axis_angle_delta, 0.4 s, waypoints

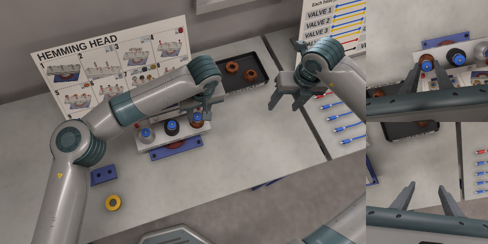R 519 -498 184, 0 0 -100, -27 -96 0, 66. L 563 -229 148, 0 1 -100, -2 100 1, 38. Base. Camera 233 -95 959, 37 -9 -93, -24 -97 0

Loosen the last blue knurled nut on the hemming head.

right position: 0.0 0.0 0.0
left position: 0.0 0.0 -0.1; rotation: -0.01 0.00 -1.00 47.1
base: 0.0 0.0 0.0
